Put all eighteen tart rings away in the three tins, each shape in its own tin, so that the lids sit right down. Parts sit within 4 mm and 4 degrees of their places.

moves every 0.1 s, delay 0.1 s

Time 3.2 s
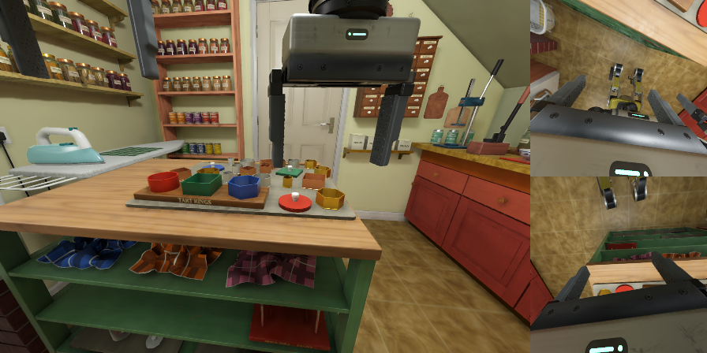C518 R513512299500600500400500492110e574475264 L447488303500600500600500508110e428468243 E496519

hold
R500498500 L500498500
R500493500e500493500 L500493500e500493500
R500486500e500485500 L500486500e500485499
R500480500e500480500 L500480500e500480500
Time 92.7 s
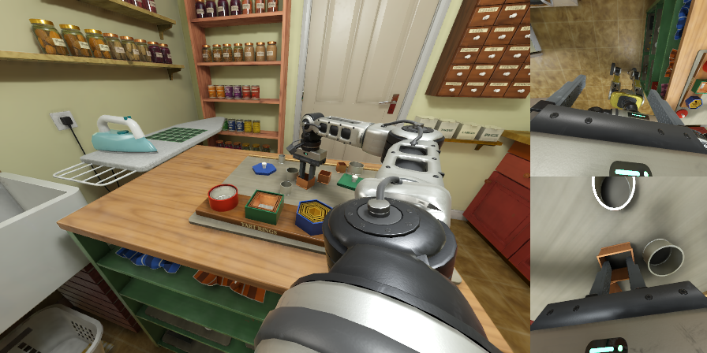C529 R533586397501600499430501571028e567530334 L404483230500600500550500587110e443463180 E441530

R499457498499501499500e497503503
R492463490500506500500
R485481482500512500500
R480489476500517500500
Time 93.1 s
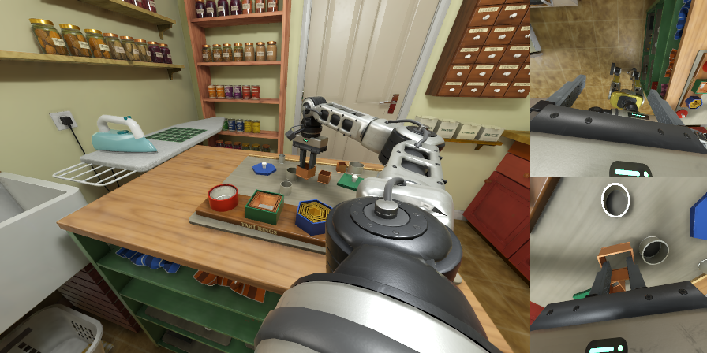C529 R531573394501600499434501575028e567531335 L404483230500600500550500587110e443463180 E441530

R476490473500519500500
R475491471500520500500
R476492471499520500500
R476492471499520500500
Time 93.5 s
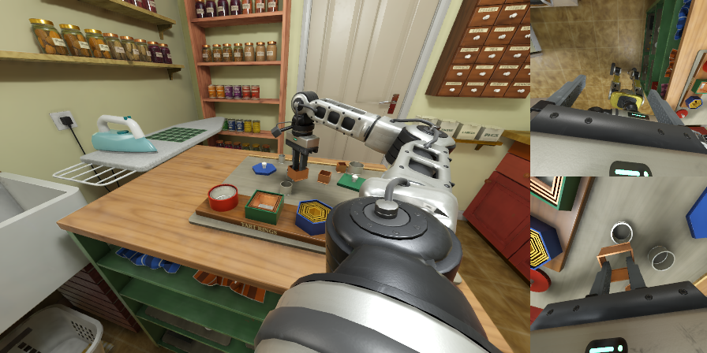C529 R521569382501600499458501591028e569530333 L404483230500600500550500587110e443463180 E441530

R475493471499520500500
R475495471500519500500e497504503
R475495471500519500500
R475496471500520501500
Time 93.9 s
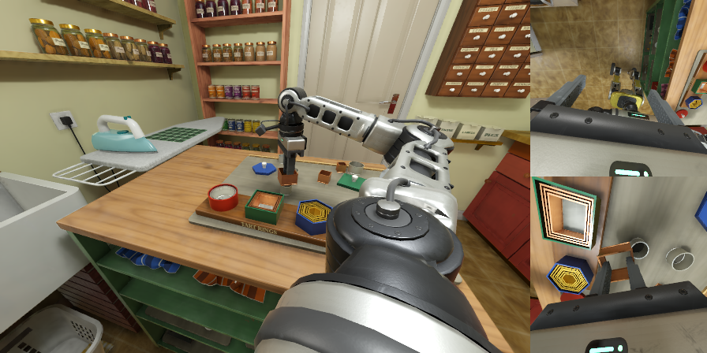C529 R509566368501600499489501599028e568530333 L404483230500600500550500587110e443463180 E441530

R475497470499520501500
R475499470499520500500
R475500472500519500500
R479500476500517500500
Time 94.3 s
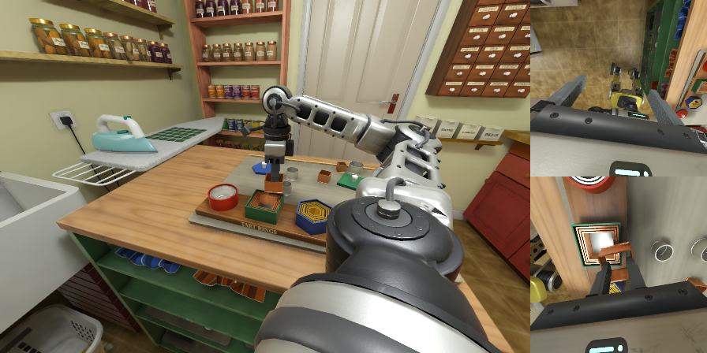C529 R498565355500600499518501598028e565531336 L404483230500600500550501587110e443463180 E441530

R485501482499513501500
R492507490499507501500
R497512497
R500509500
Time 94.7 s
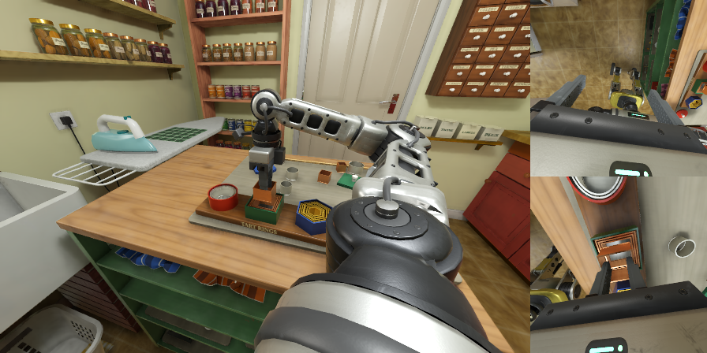C529 R494568350499600498530502595028e563531337 L404483230500600500550500587110e443463180 E441530

R500504500
R500501500
hold
hold
R501504500
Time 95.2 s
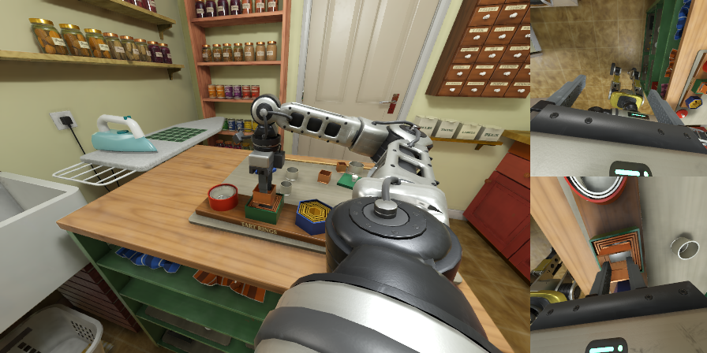C529 R494569350499600498530502595028e563531337 L404483230500600500550500587110e443463180 E441530

R502509500501500499500
R501520500
R500529500
R500524500
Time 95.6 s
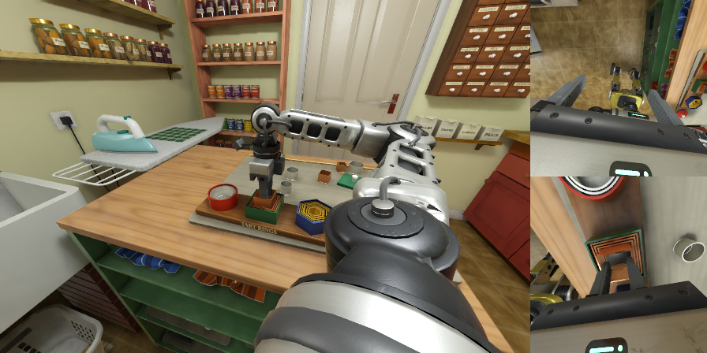C529 R495575350500600499530501595028e564530336 L404483230500600500550500587110e443463180 E441530

R500513500
R500505500
hold
hold
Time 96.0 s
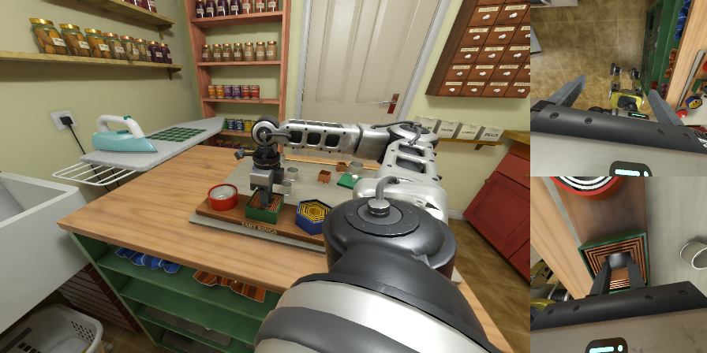C529 R495580350500600499530501595028e565530336 L404483230500600500550500587110e443463180 E441530

R500501500500500500490
hold
hold
hold
R500497500
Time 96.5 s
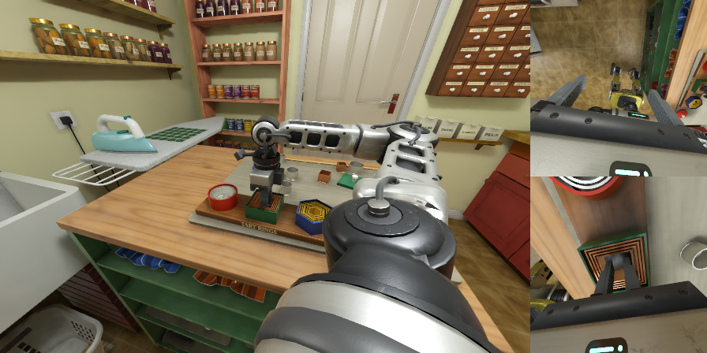C529 R495580350500600499530500595018e565530336 L404483230500600500550500587110e443463180 E441530

R500481500
R502467502
R515474514500502500500
R530490527499504500491e516499488
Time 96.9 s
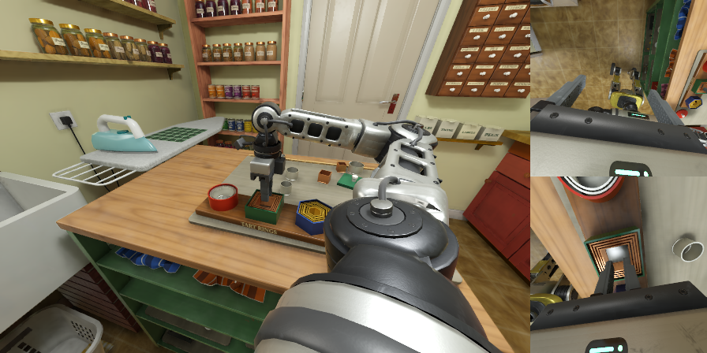C529 R496571351500600499530501595018e565530336 L404483230500600500550500587110e443463180 E441530

R539498535499505500500e519498484
R541500538500504500500e517498485
R542501538501504500500e512497488
R542502538501505500500e509499491
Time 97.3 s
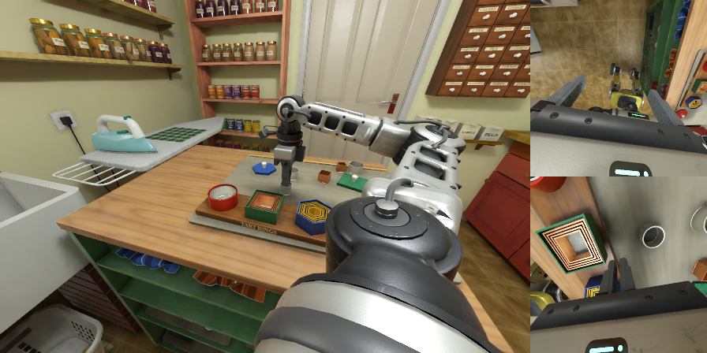C529 R514570369499600499537501593008e573529329 L404483230500600500550500587110e443463180 E441530

R542504538500505500500
R542505538500505500500
R542506538500504499500
R541507538500504499500
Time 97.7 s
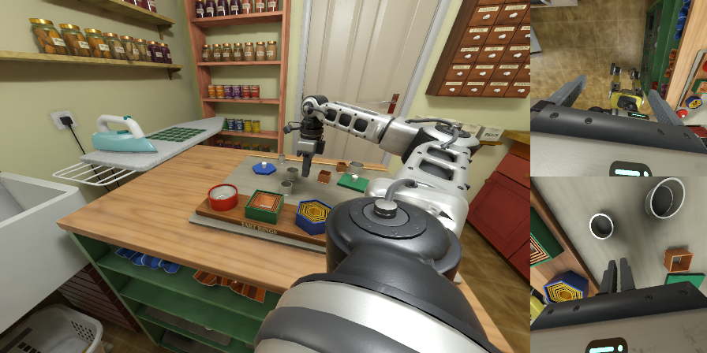C529 R532572385499600498544502590008e574528328 L404483230500600500550500587110e443463180 E441530

R540508538501505500500
R540509537501505500500
R536510534501504500500
R530509530501503499500
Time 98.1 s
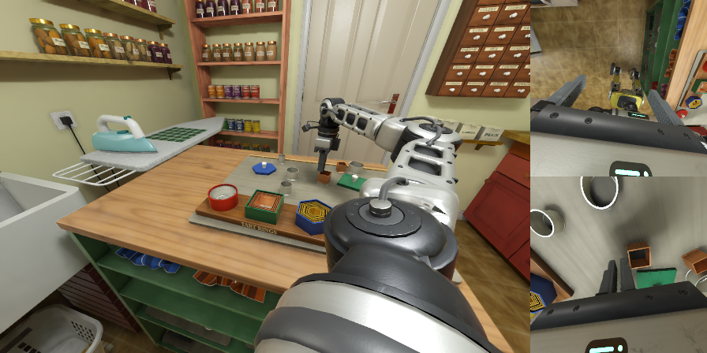C529 R549576401498600498550502587008e569529333 L404483230500600500550500587110e443463180 E441530

R517506518
R505502506
hold
R499500500500500500500
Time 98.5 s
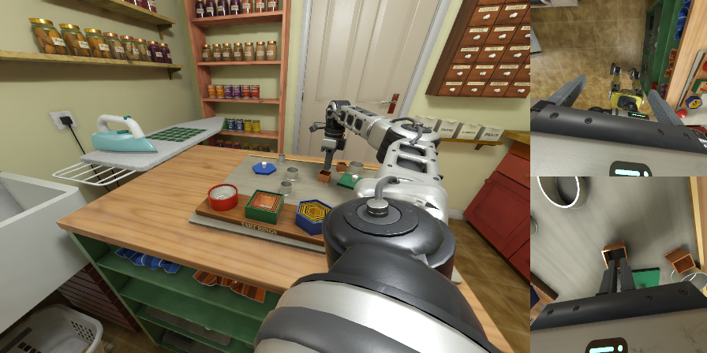C529 R554577406499600499551502586008e566530335 L404483230500600500550500587110e443463180 E441530

hold
hold
R498505499
R498511498
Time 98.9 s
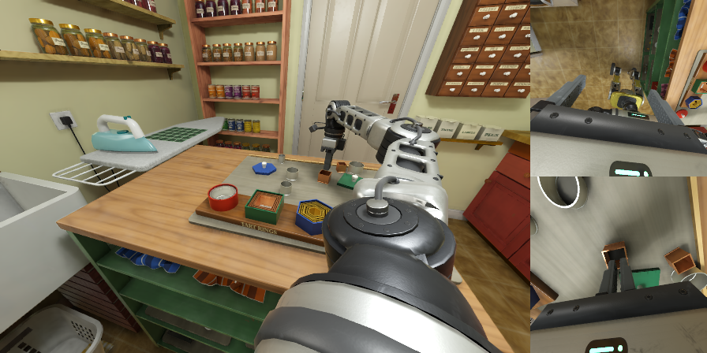C529 R554578406499600498551502586008e565530335 L404483230500600500550500587110e443463180 E441530

R499515499
R500517500
R500514500
R500510500500500500512
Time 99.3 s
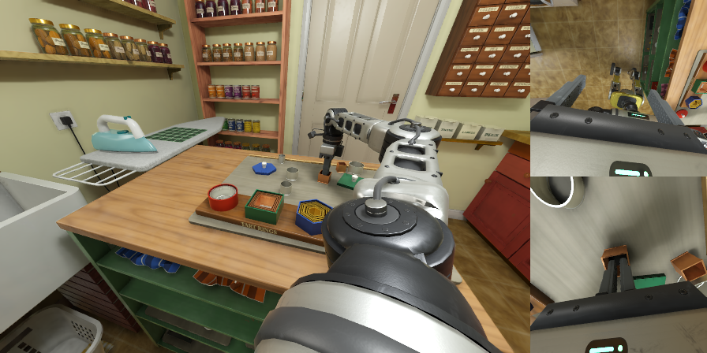C529 R553584405499600498551502586008e566530335 L404483230500600500550500587110e443463180 E441530

R500505500
hold
hold
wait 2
R500477500e500503500
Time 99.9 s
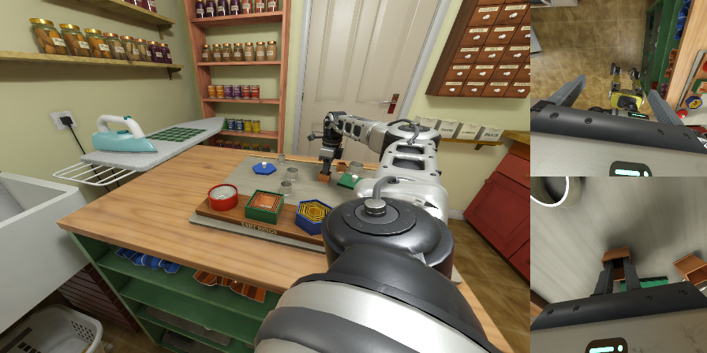C529 R553586405499600499551502586019e566530335 L404483230500600500550500587110e443463180 E441530

R498457498
R485462486500499500500
R471479474500496500500
R463488466500495500500
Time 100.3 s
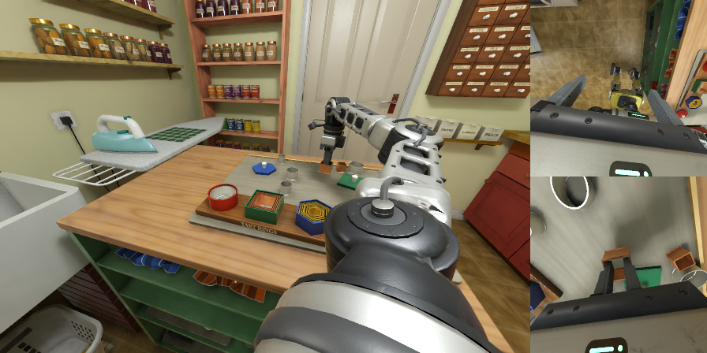C529 R549573401499600499550501587019e569529332 L404483230500600500550500587110e443463180 E441530

R459490463499496500500
R457490462499496500500e509501491
R457491462499495500500e505503495
R457492462499495500500e501501499
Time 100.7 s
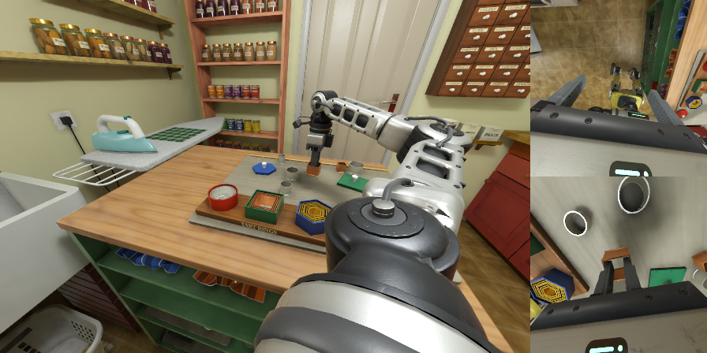C529 R534569388500600499545501589019e573529329 L404483230500600499550501587110e443463180 E441530

R457494461499495501500e498501502
R457495461499495501500e495502505
R457496461499495500500e490503510
R457498461499495500500e486503513
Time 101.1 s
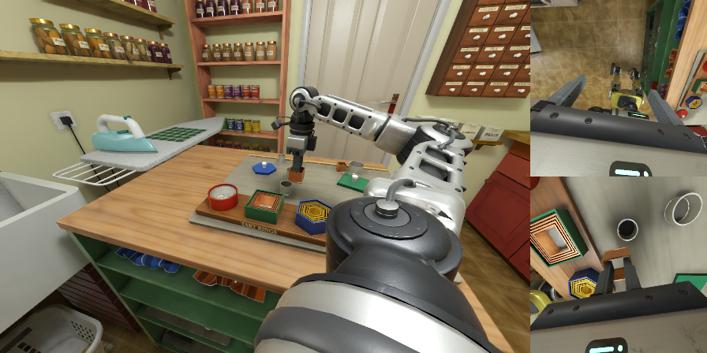C529 R516565371500600499538501592019e572529330 L404483230500600500550500587110e443463180 E441530

R457499462500496501500
R462500465500496501500
R468502471499496500500
R481508483
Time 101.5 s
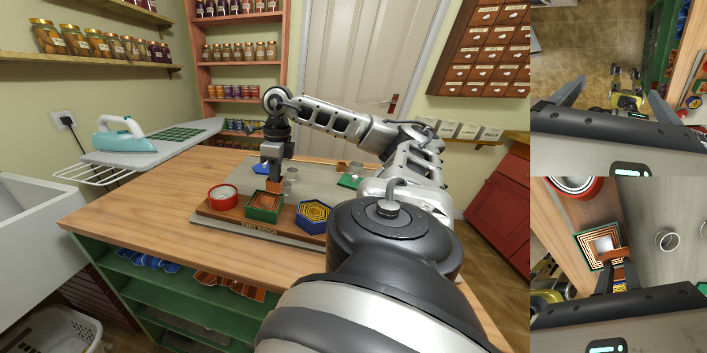C529 R499565355500600499532501595019e566530335 L404483230500600500550500587110e443463180 E441530

R493512494
R500509500
hold
hold
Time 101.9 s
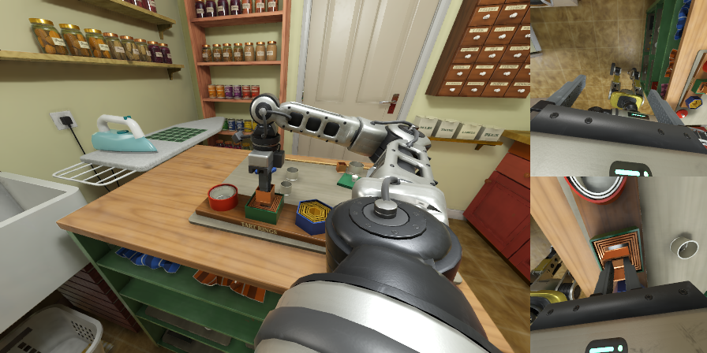C529 R494569350500600498530502595019e563531337 L404483230500600500550500587110e443463180 E441530

R500500500
R500501500
R500504500
R499510500
R499521500
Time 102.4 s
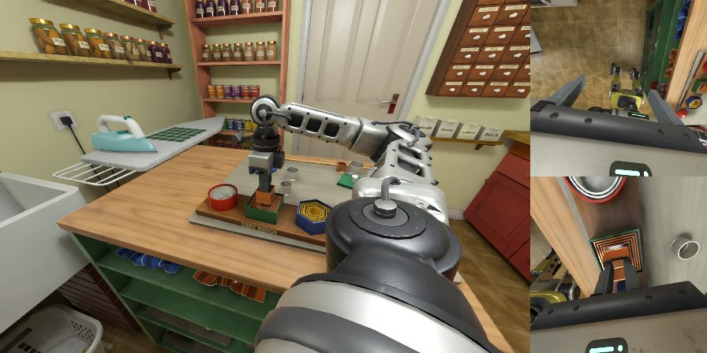C529 R494570350500600498530502595019e563531337 L404483230500600500550500587110e443463180 E441530

R500529500
R501524500
R500514500
hold
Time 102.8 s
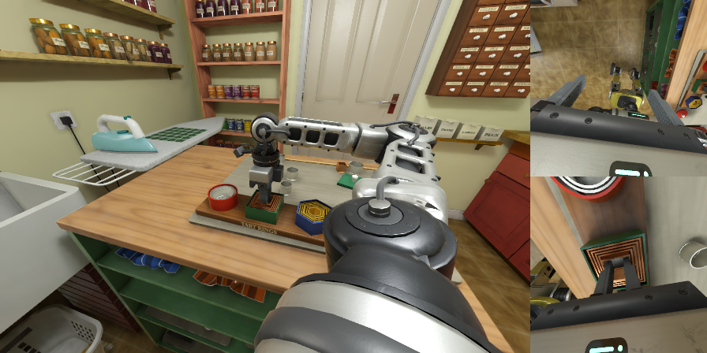C529 R494579350500600498530502595019e564530336 L404483230500600500550500587110e443463180 E441530

R500501500
hold
hold
R500501500500500500491
hold
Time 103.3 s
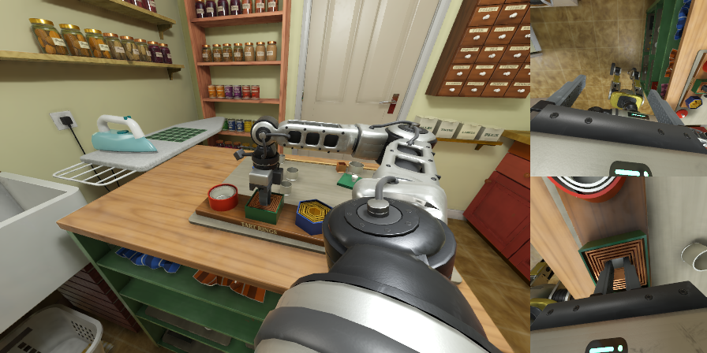C529 R494580350500600498530502595018e565530336 L404483230500600500550500587110e443463180 E441530

hold
hold
R500489500
R500471500
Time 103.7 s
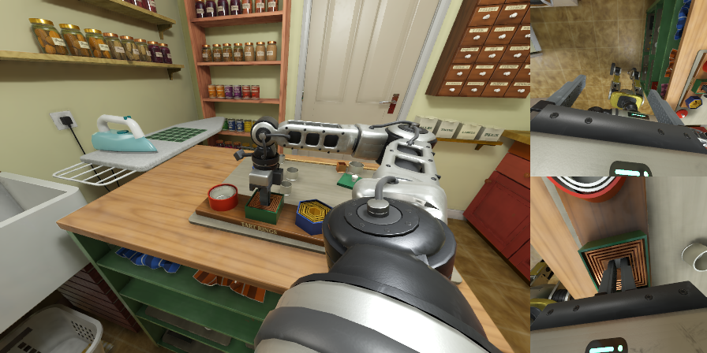C529 R494579350500600498530502595009e564530336 L404483230500600500550500587110e443463180 E441530

R507468507501504500500
R521482519502510498500
R533494529503515497491e514499489
R540498534504517496500
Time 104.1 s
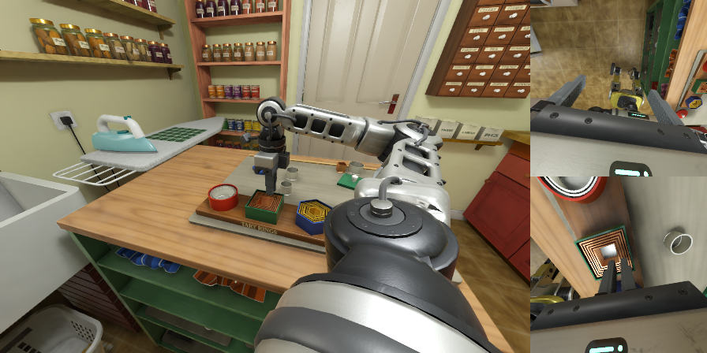C529 R502570357502600501542498591000e568530334 L404483230500600500550500587110e443463180 E441530

R542499537505518496500
R542500537505518495500
R542500537506518496500
R542500538506518496500e507498493
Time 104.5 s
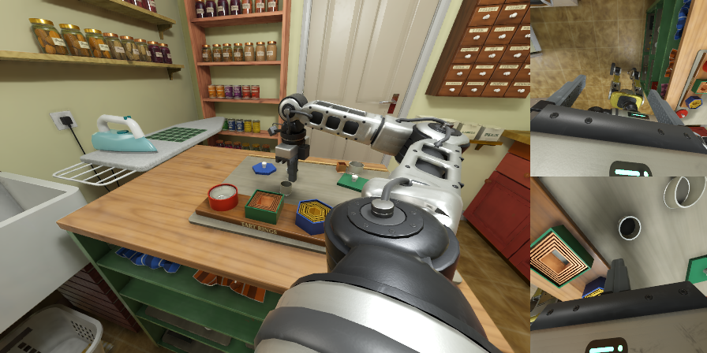C529 R517570372508600506562490578000e572528330 L404483230500600500550500587110e443463180 E441530

R542501538506518497500e504500496
R542502537507518497500e503500497
R542502537508518497500e501499499
R541502537508518497500e498498502
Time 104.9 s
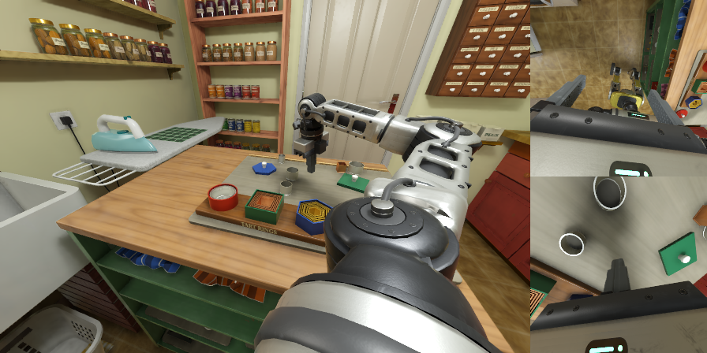C529 R538571390516598513582480554000e574527328 L404483230500600500550500587110e443463180 E441530

R541504538508518498500e496499504
R541504538508518498500e494503506
R541504538508518498500
R541505538509518499500
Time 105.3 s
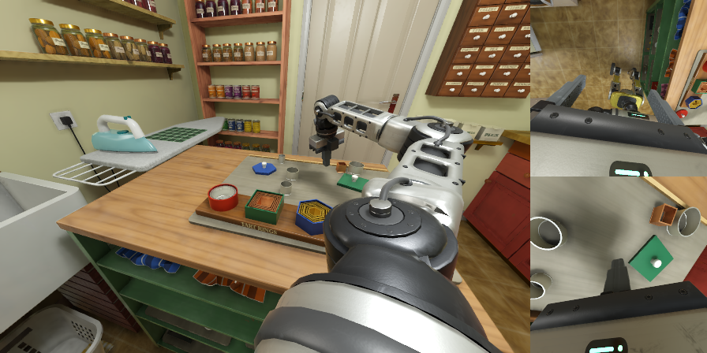C529 R554572404522596517592474530000e573528329 L404483230500600500550500587110e443463180 E441530

R541507538510517499500
R541507538510517499500
R537506535509515499500
R530505530508512499500
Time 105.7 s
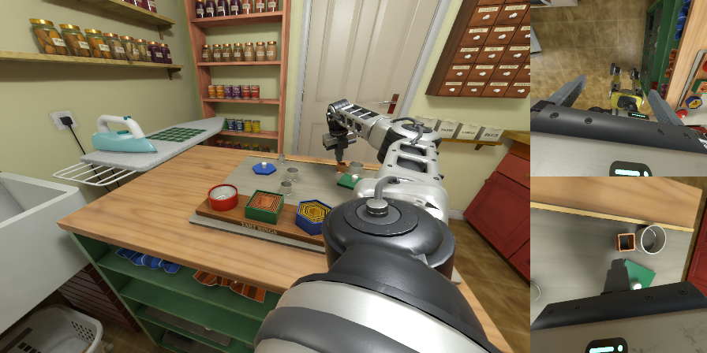C529 R572575420528593523596471502000e566530335 L404483230500600500550500587110e443463180 E441530

R519504520506508499500
R507502509503504500500
hold
hold
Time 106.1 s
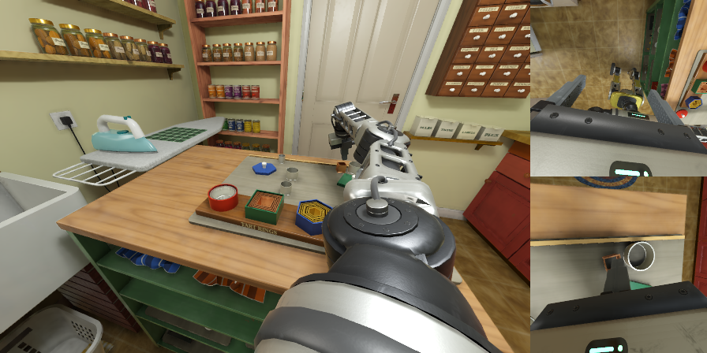C529 R579576427530592526595471490000e557532341 L404483230500600500550500587110e443463180 E441530

hold
hold
R499515501
R500529501
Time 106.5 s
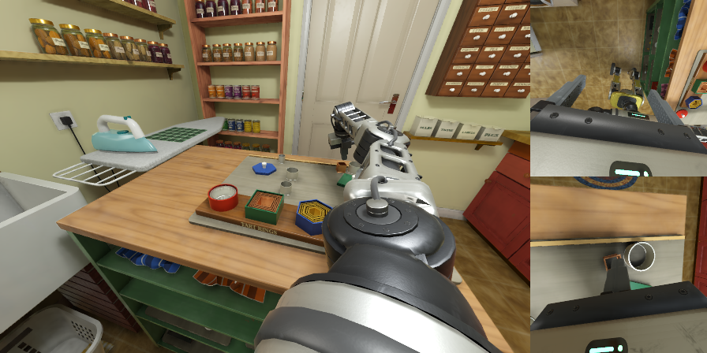C529 R579578428531592526595471490000e557533341 L404483230500600500550500587110e443463180 E441530

R500525501
R500513501500499500510
R499505500
R500501500500500500500
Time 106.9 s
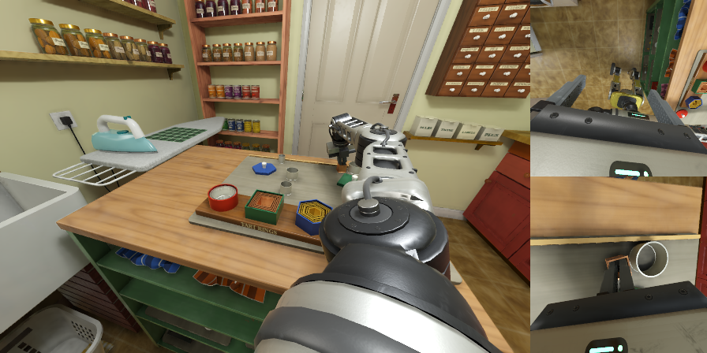C529 R579585428531591527595471491009e556533341 L404483230500600500550500587110e443463180 E441530

hold
hold
hold
R500501501500500500503
hold
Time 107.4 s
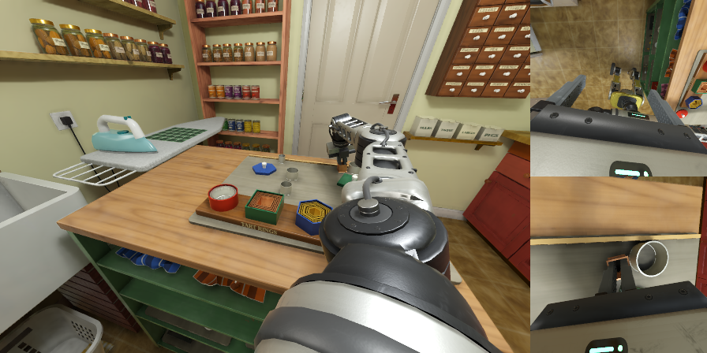C529 R579585428531592526595471491009e556533341 L404483230500600500550500587110e443463180 E441530

hold
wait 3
R499477501
R498457500
R490464491
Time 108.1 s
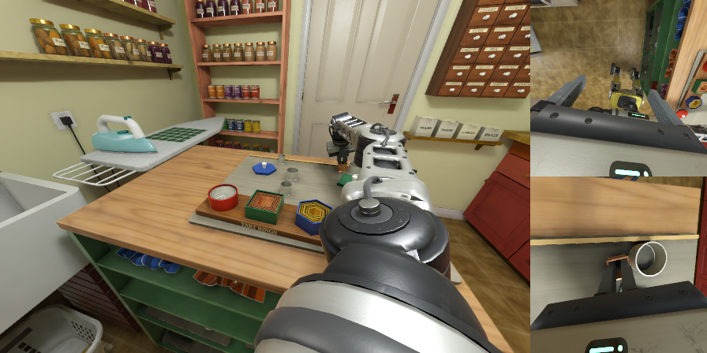C529 R578579428530592526595471491011e556533341 L404483230500600499550501587110e443463180 E441530

R480484482500501500500
R473493474500502499500e531492479
R464494467500503500500e528494478
R459493462500504501500
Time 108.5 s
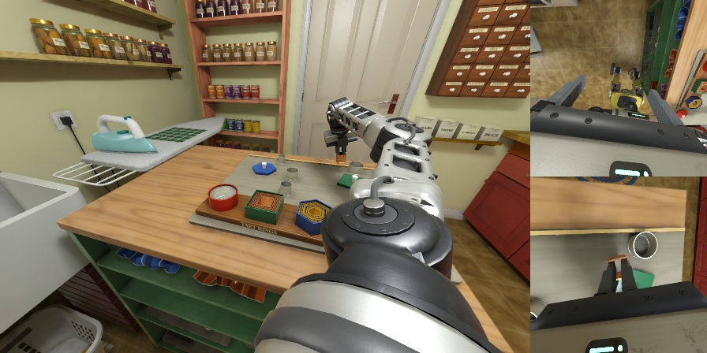C529 R569571420532591526595470489011e568529334 L404483230500600500550501587110e443463180 E441530

R458492461499504500500
R458493461499503500500
R457494462499503500500
R457494462499503501500e502501498
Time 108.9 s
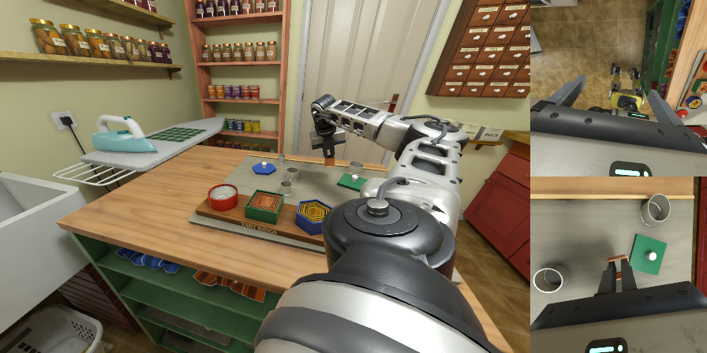C529 R551568403533591525594470484011e573527329 L404483230500600500550501587110e443463180 E441530

R457494461499503501500e499505502
R457495461500503500500e495502505
R457496462500504500500e491496508
R457497462499504500500e488494510
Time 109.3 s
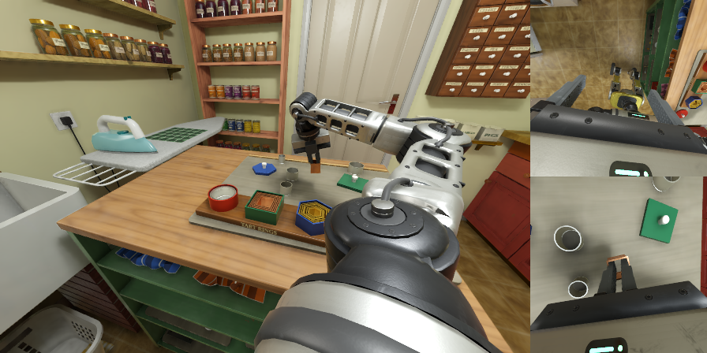C529 R533566386534591524594471480011e571527331 L404483230500600500550500587110e443463180 E441530

R457497462499503500500e484494513
R462498466499502500500e482497514
R471499474500502501500e484501512
R478500480500502501500e487500509
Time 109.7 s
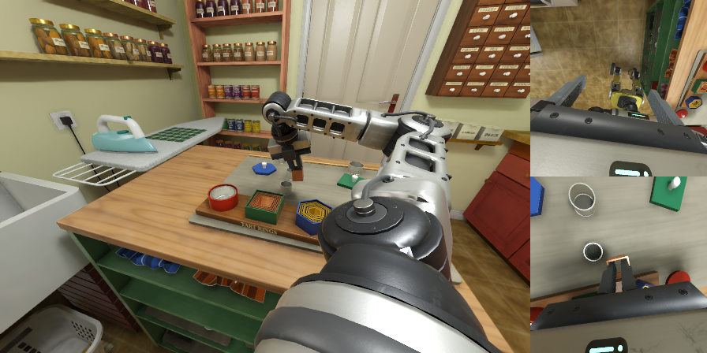C529 R518565372535591522593470477011e566525335 L404483230500600500550501587110e443463180 E441530

R480499483499502500500e488495508
R481500483499502500500e486493508
R482500483e487494507
R483500485500501500500e489493506
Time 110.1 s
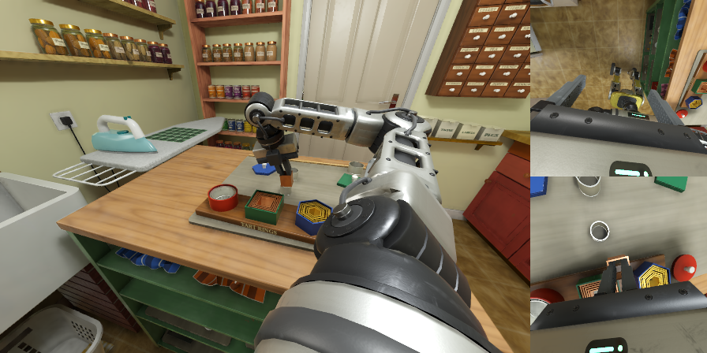C529 R508565363535591521592471474011e559524339 L404483230500600500550500587110e443463180 E441530

R483500485500501500500e487491506
R483500486e487484504
R483500485500501501500e486472500
R481501483500502501500e482461497
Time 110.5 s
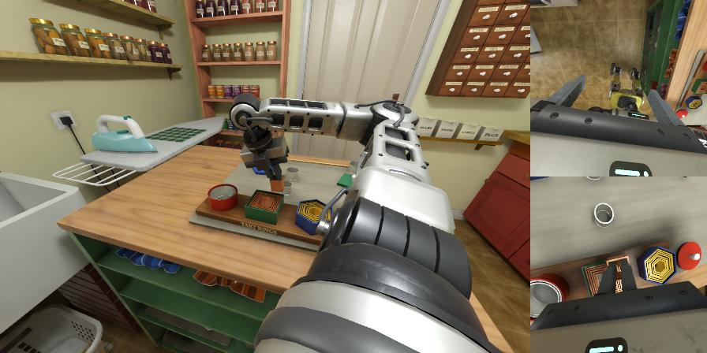C529 R501564357535591521592471473011e553516340 L404483230500600500550501587110e443463180 E441530

R480502483e478456494
R487507489e483469494
R495512496499500500500
R500509500
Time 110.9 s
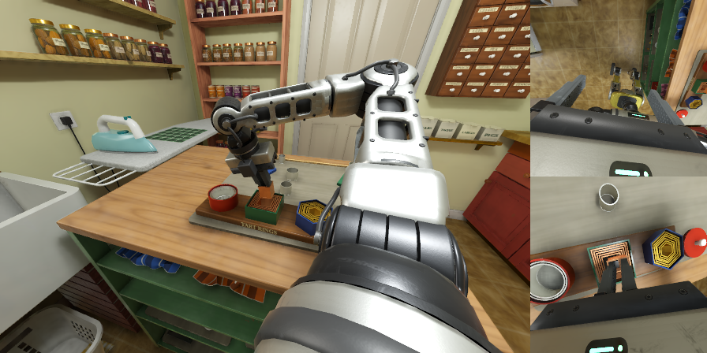C529 R495566351536591520591471471011e547503339 L404483230500600500550500587110e443463180 E441530

hold
R500500500
hold
hold
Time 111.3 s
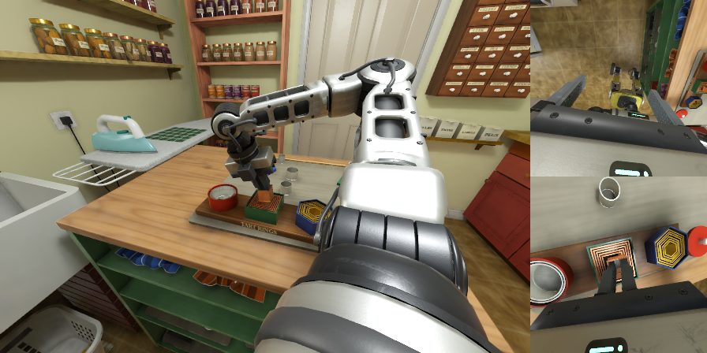C529 R495568351536591519591471471011e546503339 L404483230500600500550500587110e443463180 E441530

R501505501500499500500
R502510501500498500500
R501512501
R500511500
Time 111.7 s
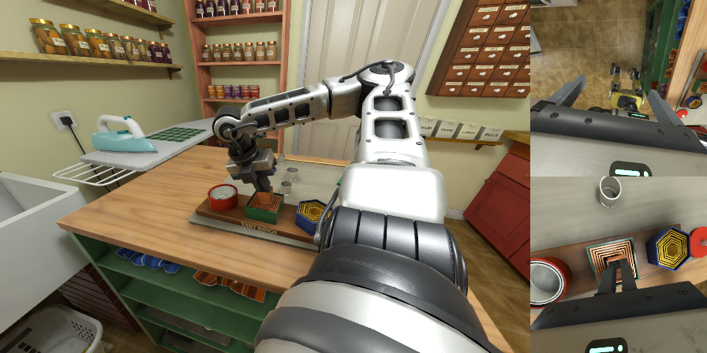C529 R495570351535591520592471473011e546504339 L404483230500600500550500587110e443463180 E441530

R500507500
hold
hold
hold
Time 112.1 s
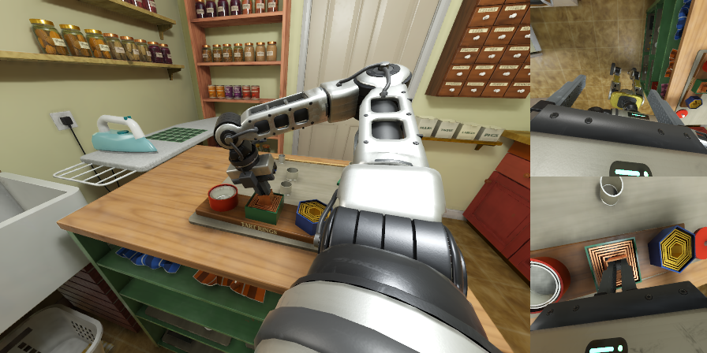C529 R495573351535591520592470473010e546505340 L404483230500600500550500587110e443463180 E441530

R500496500
R500489499
R499483495
R497482491
